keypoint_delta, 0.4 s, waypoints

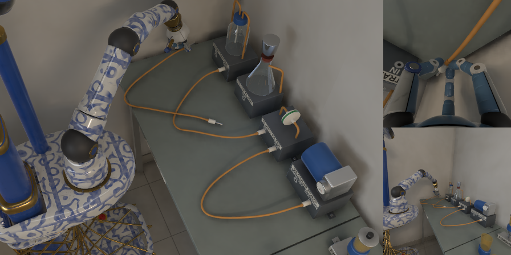R 24 1374 1368, 25 94 22, -57 -4 82, 8, tips 0 -16 146, 8 7 143, -3 9 143. Base. Camera 1440, 3 82 57, 100 -4 0

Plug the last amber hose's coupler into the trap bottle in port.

R554497455502502474507503487t500525486i479486483m520482482 B500500500
